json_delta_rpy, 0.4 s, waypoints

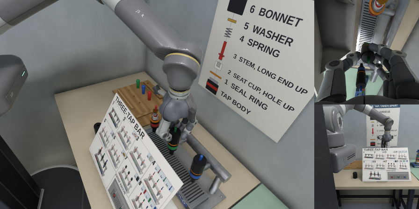R 664 -190 216, 6 4 -100, 89 45 7, 37, tips 0 -27 176, 30 14 175, 0 33 180, -30 15 175. Camera 473 -584 703, 22 73 -65, 97 -24 6

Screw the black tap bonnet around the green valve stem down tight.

{"arm": {"position": {"x": 0.6, "y": 0.9, "z": -0.6}, "rotation": {"roll": 0.0, "pitch": 0.0, "yaw": -0.2}, "grip": 0.35, "thumb": {"thumb_x": 0.0, "thumb_y": -11.5, "thumb_z": -0.5}, "index": {"index_x": 0.0, "index_y": 17.0, "index_z": 1.5}, "middle": {"middle_x": 0.0, "middle_y": 7.8, "middle_z": -1.0}, "ring": {"ring_x": 0.0, "ring_y": 15.9, "ring_z": 1.5}}}
